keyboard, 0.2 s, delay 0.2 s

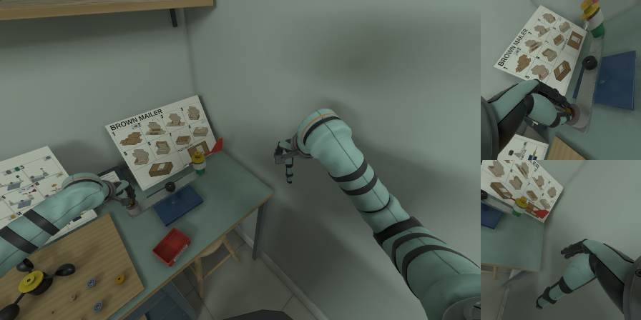R 124 383 384, 0 100 -1, -18 1 98, 81, tips 13 -10 103, 18 89 104, 3 90 105. L -365 547 380, 0 100 0, 11 0 -99, 7, tips 13 -28 105, 21 -47 105, 6 -49 106. Base. Camera 685, 1 68 73, 100 -1 0

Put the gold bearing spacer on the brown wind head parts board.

L> a1 r33 s2 x7
